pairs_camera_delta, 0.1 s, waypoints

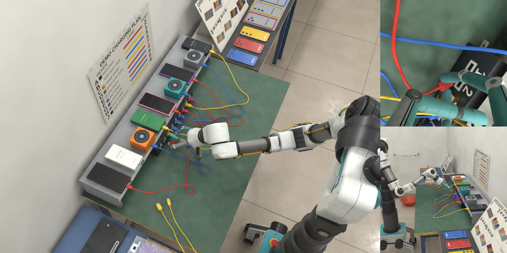R -69 74 1570, -59 18 79, -68 -63 -37, 39, tips 0 53 154, 7 -3 198, -12 13 201. Base. Camera 1385, -1 -55 -83

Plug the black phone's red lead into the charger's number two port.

position x=+1 y=+0 z=+1 grip=-15 index index_x=-4 index_y=+2 index_z=-1 middle middle_x=+7 middle_y=-3 middle_z=-2 | base forward=+0 left=+0 turn_left=+0.0
